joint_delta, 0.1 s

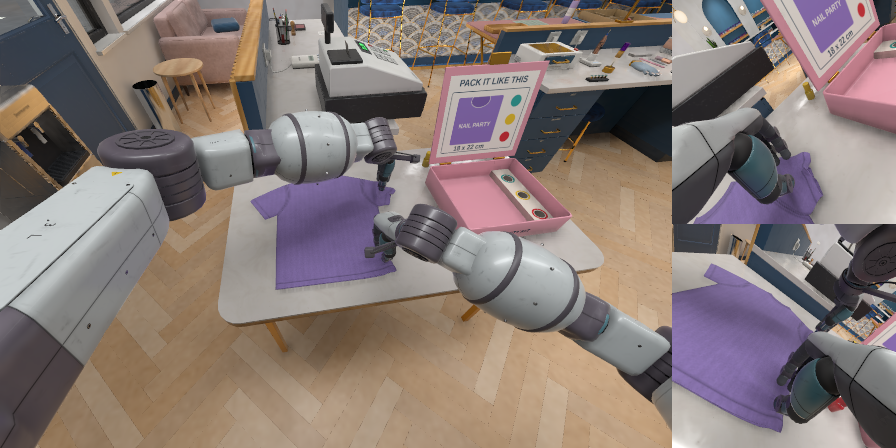R joints 48 48 -44 131 21 -85 54, 578 -169 43, 1 -4 -100, 100 5 0, 17, tips 21 39 153, 30 76 155, 5 76 155. L joints 103 7 -96 73 49 -54 62, 836 -219 63, 1 -5 -100, -94 34 -3, 25, tips 20 -35 152, 31 -81 155, 5 -80 155. Torso joints 467. Base. Head -5 50. Camera 200 -7 622, 64 -6 -77, -9 -100 0

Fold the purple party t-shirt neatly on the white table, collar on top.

R498502503498503507501506t500496500i500504499m500505499 L499496499498499497500507t500505501i500495500m501495500 B500500500 E500500
